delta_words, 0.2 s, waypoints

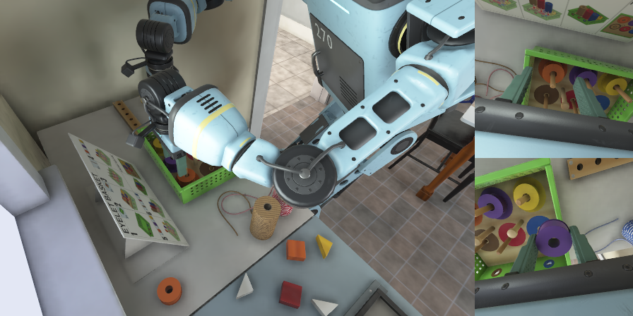R -183 506 652, -1 100 -1, -59 0 81, 48. L -128 515 438, -1 100 0, -59 0 80, 65. Base. Camera 1327, 4 75 67, 100 -6 0

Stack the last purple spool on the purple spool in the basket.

R right 11 up 3 near 49 tipaway 0 close 5 L right 16 down 3 near 50 tipaway 0 B499500500
